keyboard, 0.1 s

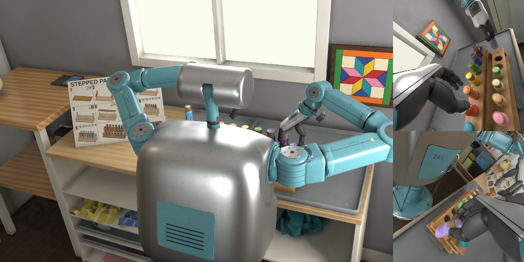R 257 896 1289, 13 99 -6, -96 14 24, 21, tips 15 29 124, 24 64 126, 6 65 125. L 28 846 1447, 0 100 0, -95 0 -31, 39, tips 15 -20 124, 24 -74 125, 6 -74 126. Base. Camera 1082, -5 53 85, 100 10 0

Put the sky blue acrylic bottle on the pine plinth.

R> a15 w5 l1 x15 L> a10 f3 w21 q1
